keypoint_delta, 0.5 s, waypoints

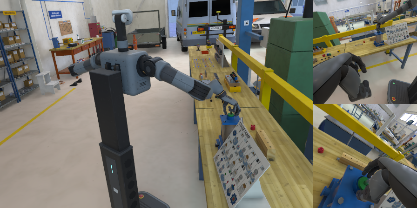R 449 676 1396, 1 100 -1, 93 -1 -36, 46, tips 17 16 123, 26 77 124, 6 80 125, -13 40 63. L -315 540 1862, -1 90 -43, -100 0 2, 10, tips 18 -28 108, 26 -65 109, 6 -44 74, -13 -40 67. Base. Camera 933, -3 38 92, 100 7 0

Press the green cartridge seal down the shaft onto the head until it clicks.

R499494500506501498498499502t500501500i500500500m500496500r500500503 L500500500t500500500i501500500m500500500r500500500 B500500500
